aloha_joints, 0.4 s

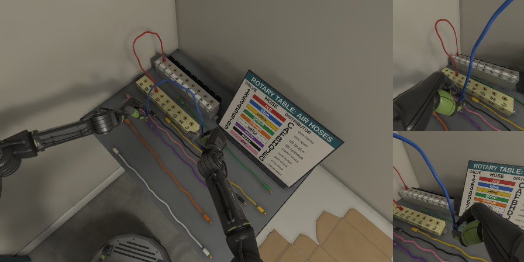R joints 103 51 -114 87 65 -37 94, 653 -260 177, 27 48 -84, 88 -48 0, 1, tips 17 37 124, 16 60 126, 7 46 62, -10 44 55, -22 43 51. L joints 92 13 -105 62 59 -41 102, 706 -6 146, 21 -51 -84, -93 -36 -2, 2, tips 15 -35 124, 16 -58 126, 7 -45 63, -10 -43 56, -22 -41 51. Torso joints 457. Base. Camera 287 -318 1034, 41 10 -91, 26 -97 1
[1.605, 0.222, -1.838, 1.088, 1.032, -0.719, 1.787, 0.02, 0.015, -0.035, 0.124, 0.016, -0.058, 0.126, 0.007, -0.045, 0.063, -0.010, -0.043, 0.056, -0.022, -0.041, 0.051, 1.800, 0.891, -1.983, 1.524, 1.140, -0.642, 1.635, 0.01, 0.017, 0.037, 0.124, 0.016, 0.060, 0.126, 0.007, 0.046, 0.062, -0.010, 0.044, 0.055, -0.022, 0.043, 0.051, 0.457, 0.000, 0.000, 0.000]

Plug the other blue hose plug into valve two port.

[1.600, 0.206, -1.835, 1.089, 0.993, -0.748, 1.860, 0.00, 0.017, -0.052, 0.118, 0.019, -0.040, 0.118, 0.007, -0.045, 0.063, -0.010, -0.042, 0.056, -0.021, -0.041, 0.052, 1.793, 0.879, -1.973, 1.524, 1.105, -0.651, 1.689, 0.00, 0.016, 0.055, 0.117, 0.019, 0.041, 0.119, 0.007, 0.045, 0.063, -0.010, 0.044, 0.055, -0.021, 0.042, 0.051, 0.457, 0.000, 0.000, 0.000]
